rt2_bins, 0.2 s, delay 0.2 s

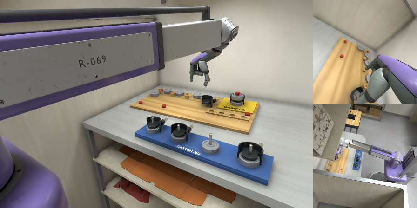R 798 -17 136, 0 0 -100, 40 92 0, 43, tips 15 5 121, 15 90 122, 6 36 87, -9 31 78, -18 32 70. Base. Camera 67 -323 365, 74 54 -39, 57 -82 -7

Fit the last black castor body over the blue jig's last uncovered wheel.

0 128 128 128 128 128 128 137 128 128 128 128 128 128 128 128 128 128 128 128 128 128 128 136 122 128
